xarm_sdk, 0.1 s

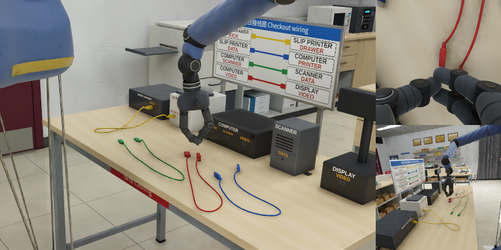R 644 -192 869, 12 -8 -99, -78 61 -14, 0, tips 0 -7 174, 15 2 176, -15 2 176. Base. Camera -563 -1204 1426, 72 63 -31, 67 -74 4
arm.set_servo_cartesian([643.9, -192.1, 869.3, -171.8, 0.3, -127.8])
arm.set_gripper_position(0)
arm.move_thumb(0.0, -7.5, 173.9)
arm.move_index(15.2, 2.2, 176.1)
arm.move_middle(-15.2, 2.2, 176.0)
base.move(0.0, 0.0, 0.0)

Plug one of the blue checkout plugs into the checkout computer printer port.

arm.set_servo_cartesian([644.0, -191.6, 869.1, -171.6, 0.1, -127.8])
arm.move_thumb(0.0, -11.0, 174.9)
arm.move_index(15.2, 4.8, 177.1)
arm.move_middle(-15.2, 4.8, 177.0)
base.move(0.0, -0.1, 0.0)
